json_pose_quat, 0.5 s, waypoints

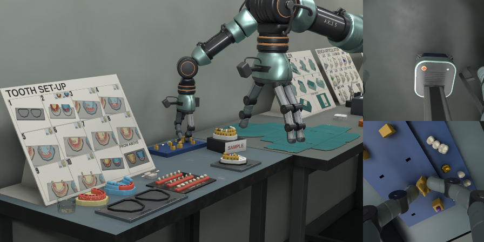R 225 -636 853, 0 0 -100, -20 -98 0, 54, tips 0 -14 145, 12 12 144, -12 102 129. L 572 144 1061, 0 0 -100, 0 -100 0, 126, tips 0 75 145, 12 -74 147, -12 -74 147. Base. Camera 1363 995 1293, -56 -81 -19, -83 56 2
{"right": {"position": [0.225, -0.636, 0.853], "rotation": [0.001, 0.995, -0.100, 0.002], "gripper": 0.054, "thumb": [0.000, -0.014, 0.145], "index": [0.012, 0.012, 0.144], "middle": [-0.012, 0.102, 0.129]}, "left": {"position": [0.572, 0.144, 1.061], "rotation": [0.001, -1.000, 0.000, 0.001], "gripper": 0.126, "thumb": [0.000, 0.075, 0.145], "index": [0.012, -0.074, 0.147], "middle": [-0.012, -0.074, 0.147]}, "base": [0.000, 0.000, 0.000]}

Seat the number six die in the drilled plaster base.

{"right": {"position": [0.225, -0.636, 0.857], "gripper": 0.049, "thumb": [0.000, -0.011, 0.144], "index": [0.012, 0.009, 0.143], "middle": [-0.012, 0.102, 0.130]}, "left": {"position": [0.573, 0.145, 1.061]}, "base": [0.000, 0.000, 0.001]}
